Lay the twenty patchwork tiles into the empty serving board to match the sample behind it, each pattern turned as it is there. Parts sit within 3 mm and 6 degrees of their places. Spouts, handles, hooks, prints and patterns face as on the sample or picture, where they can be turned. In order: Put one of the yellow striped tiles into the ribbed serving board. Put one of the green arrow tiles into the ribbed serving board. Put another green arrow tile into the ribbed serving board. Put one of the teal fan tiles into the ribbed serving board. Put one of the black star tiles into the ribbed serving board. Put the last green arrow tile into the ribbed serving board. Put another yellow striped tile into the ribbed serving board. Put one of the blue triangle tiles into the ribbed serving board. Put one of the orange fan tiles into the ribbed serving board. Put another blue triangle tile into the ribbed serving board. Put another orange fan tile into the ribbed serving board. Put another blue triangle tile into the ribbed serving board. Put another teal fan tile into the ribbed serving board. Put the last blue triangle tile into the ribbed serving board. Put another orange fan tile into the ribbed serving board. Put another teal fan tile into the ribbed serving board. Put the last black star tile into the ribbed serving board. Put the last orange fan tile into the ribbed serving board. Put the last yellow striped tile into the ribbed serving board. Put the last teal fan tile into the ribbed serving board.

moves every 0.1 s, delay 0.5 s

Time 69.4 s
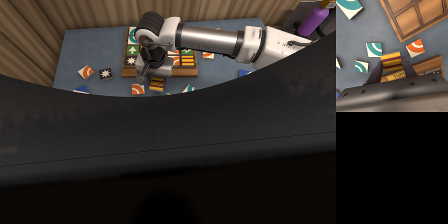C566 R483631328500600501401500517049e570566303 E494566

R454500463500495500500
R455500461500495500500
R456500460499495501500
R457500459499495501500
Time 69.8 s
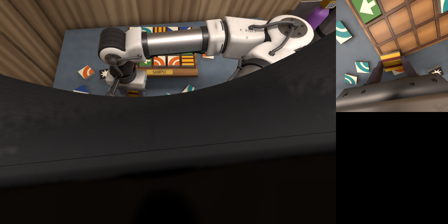C566 R464631315500600500400500510049e554567320 E494566

R460501461500495501500
R464503463500494500500e434505513
R470505469500494500500
R477506476499495501500
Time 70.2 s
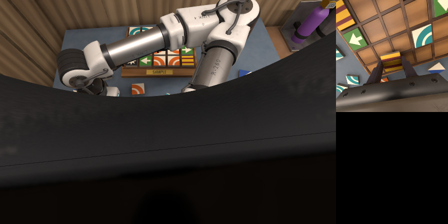C566 R448631301501600501400501504049e536566331 E494566

R485507484500496501500
R492507491500497500500
R497507496500498500500
R499505499
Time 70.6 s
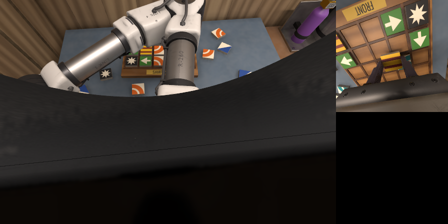C566 R433632286501600500400501496049e508566339 E494566

R500503500
hold
hold
hold
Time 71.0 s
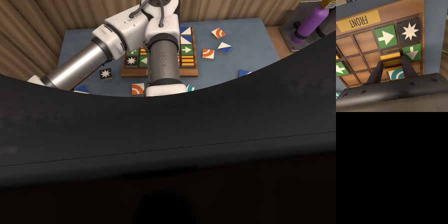C566 R427635280500600500400500491049e494569340 E494566

hold
R501501499
R502502499
R502503499
R501503500
R500505500
R500507500
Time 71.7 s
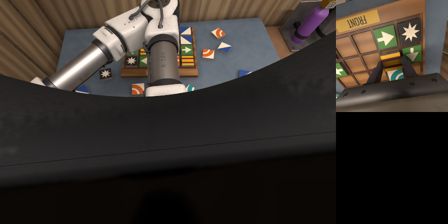C566 R427636280500600500400500490049e494569340 E494566

R499507500
R499506500
R499505500
R500505500
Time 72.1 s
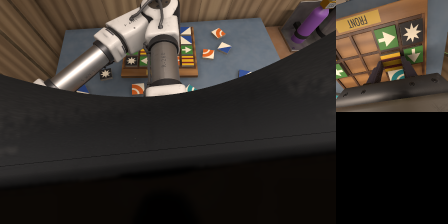C566 R428637280500600500400500490049e495570340 E494566

hold
hold
R500503500500500501510
R500503500500500501503
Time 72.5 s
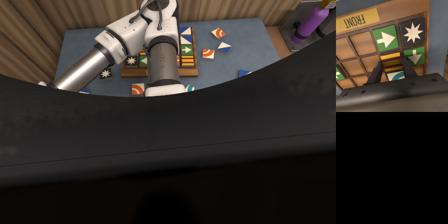C566 R428640279500600500400500491049e494571340 E494566

hold
R500501500
R499497500
R500488500
R502480501
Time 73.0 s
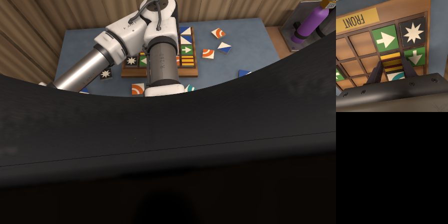C566 R427640280500600500400500491049e494571340 E494566

R505480505500501500500
R510485511500503500500
R519490520500504500500
R527493528500505499500
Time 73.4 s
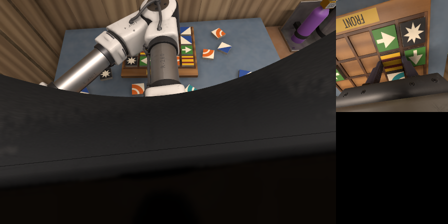C566 R428639279500600500400500491052e495570340 E494566

R535497536500506499500
R539499540500506500500
R543500542500506500500e573504476
R543500542500506500500
